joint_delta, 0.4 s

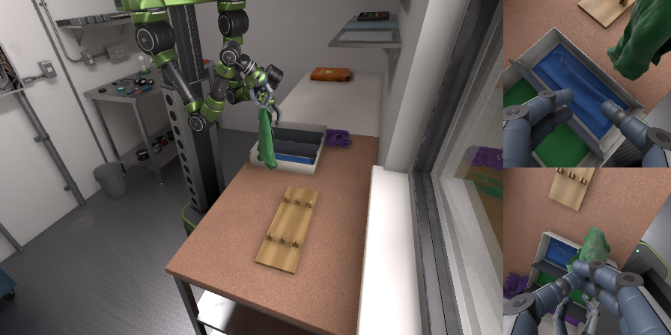R joints -17 19 134 22 -107 161, 494 -49 362, 17 7 -98, -62 -76 -16, 0, tips 0 -10 141, 12 -7 142, -12 -3 144. L joints -4 -11 135 47 -109 76, 423 101 209, 47 -17 -87, -47 -88 -8, 30, tips 0 24 146, 12 -23 147, -12 -23 146. Torso joints 680. Base. Camera 1183 -817 768, -59 58 -57, 73 68 -6

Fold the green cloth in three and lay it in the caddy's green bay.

R513482460505507488501t500522487i500485490m500481487 Lt500500500i500500500m500500500 B500500500
